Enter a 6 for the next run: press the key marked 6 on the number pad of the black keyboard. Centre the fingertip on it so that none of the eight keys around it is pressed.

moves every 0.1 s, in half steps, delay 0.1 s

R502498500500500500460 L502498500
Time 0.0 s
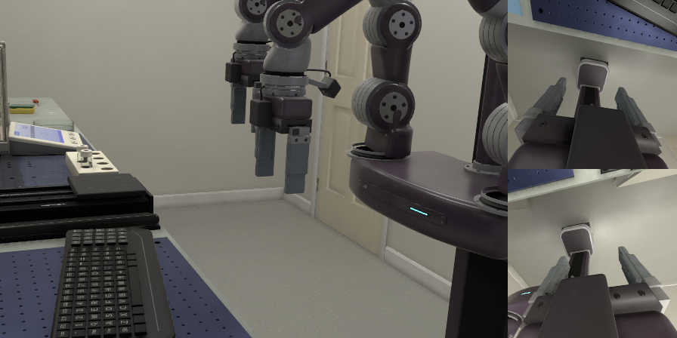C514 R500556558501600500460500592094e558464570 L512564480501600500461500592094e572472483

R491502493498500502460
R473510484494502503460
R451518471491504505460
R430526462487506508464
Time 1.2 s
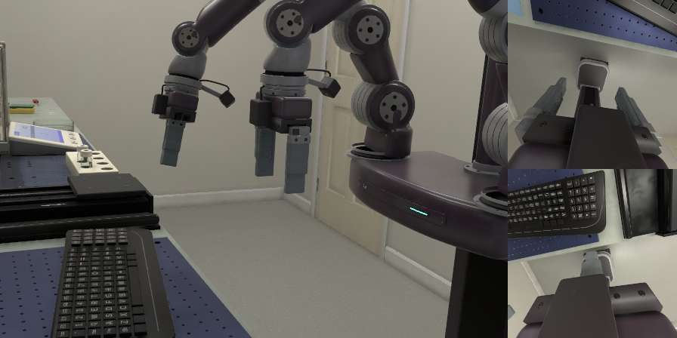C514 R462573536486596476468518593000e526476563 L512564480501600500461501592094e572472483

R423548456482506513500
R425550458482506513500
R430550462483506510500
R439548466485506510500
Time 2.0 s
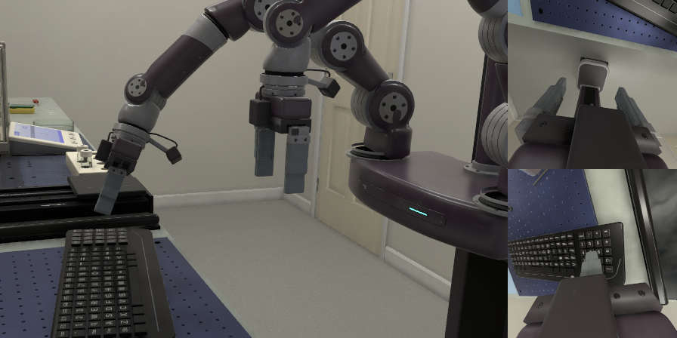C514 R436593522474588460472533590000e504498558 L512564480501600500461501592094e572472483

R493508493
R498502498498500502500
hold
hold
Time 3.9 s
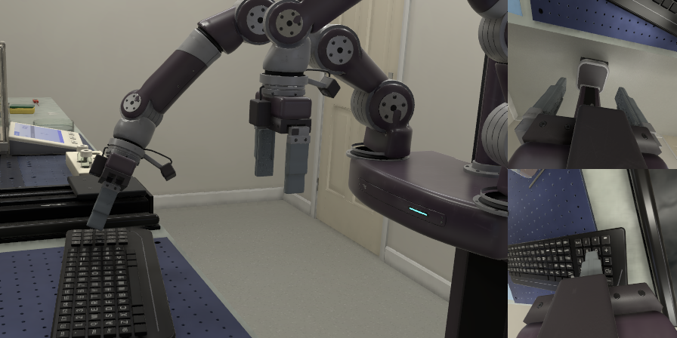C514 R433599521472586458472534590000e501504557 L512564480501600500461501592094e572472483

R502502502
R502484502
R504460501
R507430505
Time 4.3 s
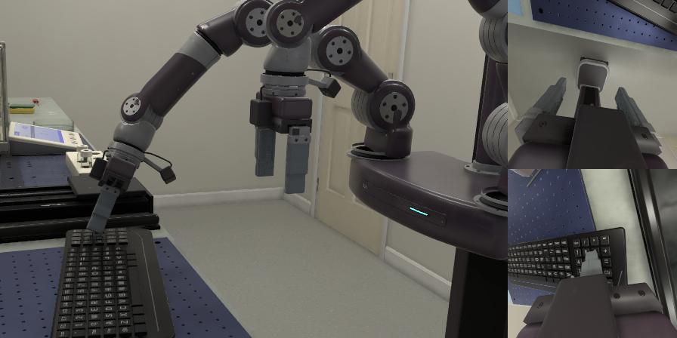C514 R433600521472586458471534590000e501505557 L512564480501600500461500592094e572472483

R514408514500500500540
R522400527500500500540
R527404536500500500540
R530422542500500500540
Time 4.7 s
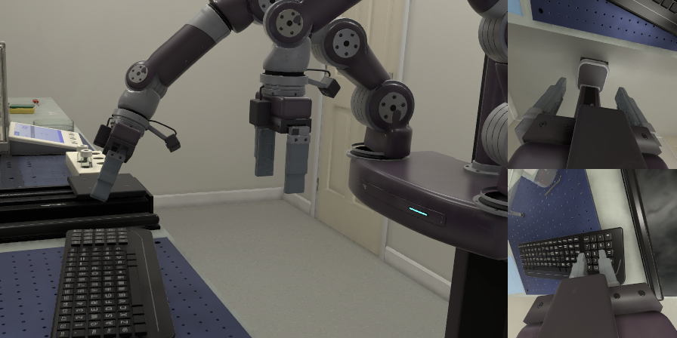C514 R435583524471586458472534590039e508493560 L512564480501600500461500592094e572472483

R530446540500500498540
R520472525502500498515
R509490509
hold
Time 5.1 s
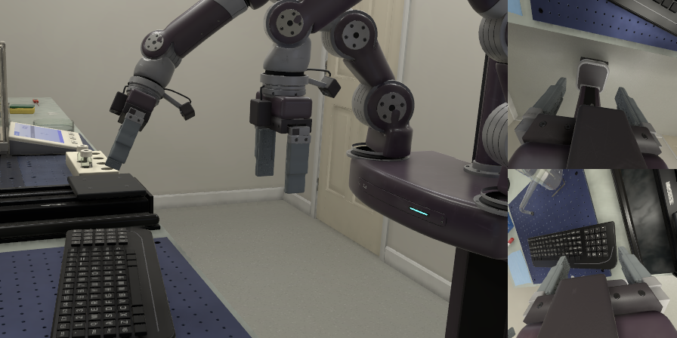C514 R440571531471586458472534590094e515485564 L512564480501600500461501592094e572472483

R502498500
hold
hold
hold
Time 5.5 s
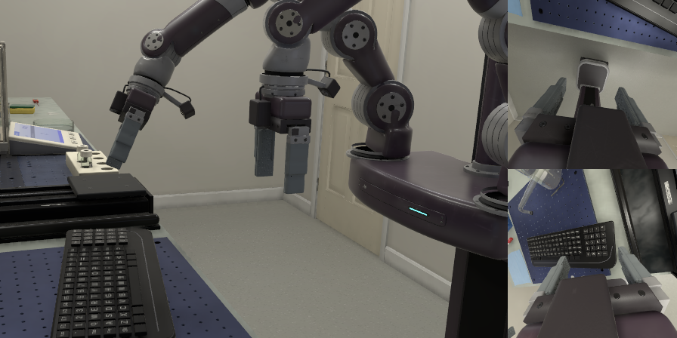C514 R440571531471586459472534590094e515484564 L512564480501600500461500592094e572472483

hold
hold
hold
hold
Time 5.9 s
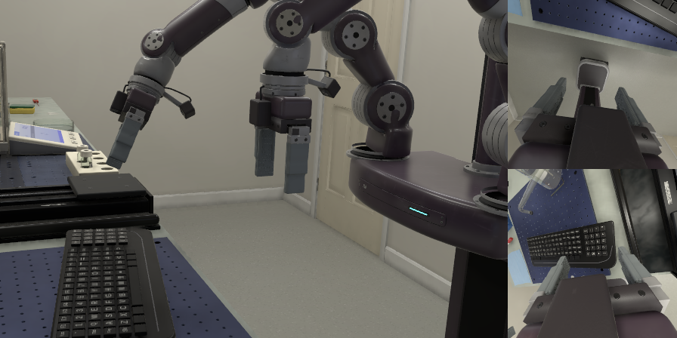C514 R440571531471586459472534590094e515484564 L512564480501600500461501592094e572472483

hold
hold
hold
hold
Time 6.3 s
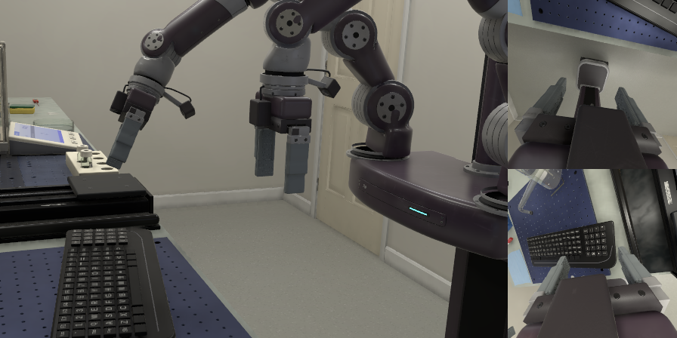C514 R440571531471586459472534590094e515484564 L512564480501600500461501592094e572472483

done
